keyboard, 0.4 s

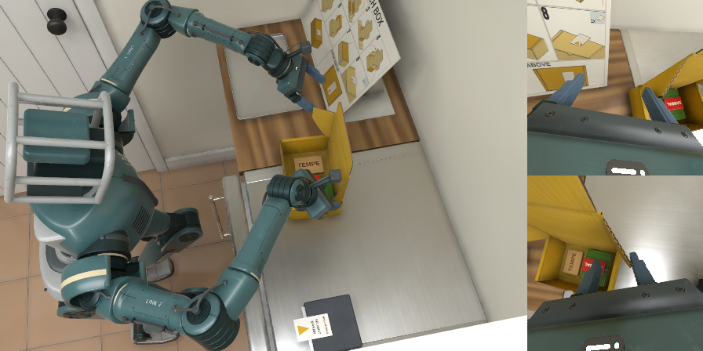R 122 1113 496, 51 81 29, 50 0 -87, 50. L 112 1117 796, 72 67 -18, -19 -6 -98, 100. Base. Camera 1262, -3 89 45, 100 3 0

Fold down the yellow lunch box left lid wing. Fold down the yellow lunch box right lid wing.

R> a13 f5 w26 k4 e13 j8 x1 L> a13 f1 s28
